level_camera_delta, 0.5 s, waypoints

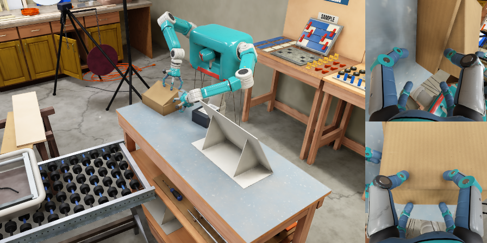R -67 945 1897, -17 97 -16, 3 16 99, 81, tips 0 -48 123, 47 0 123, 0 47 124, -47 0 123. L -4 1002 1781, -38 62 69, -91 -39 -15, 84, tips 0 49 123, 49 0 123, 0 -48 123, -49 0 123. Base. Camera 1067, 0 54 84, 100 0 0

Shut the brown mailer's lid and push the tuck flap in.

R496472490511500486501t500500500i500500500m500501500r500500500 L480501487498508503501t500500500i500500500m500500500r500500500 B500500500
